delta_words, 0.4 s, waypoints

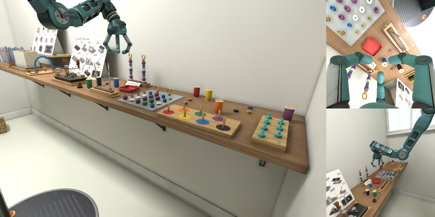R -227 73 953, 0 100 0, -96 0 29, 41, tips 0 -29 137, 25 14 136, -25 15 136. Base. Camera 278, 1 36 93, 100 -3 0

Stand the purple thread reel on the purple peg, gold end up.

R right 1 near 1 tipaway 0 open 1t500500500i500500500m500500501 B500500392
